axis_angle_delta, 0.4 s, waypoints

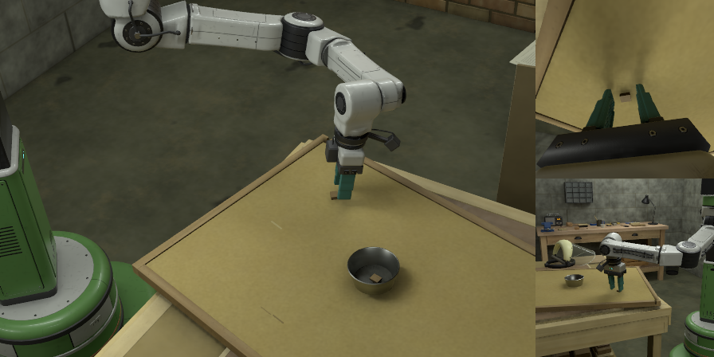R 697 -377 60, -14 2 -99, -12 -99 0, 38. Camera 352 -1715 1258, 10 76 -64, 98 -20 -8

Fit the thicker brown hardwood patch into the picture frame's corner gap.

position: 0.0 0.2 -1.3
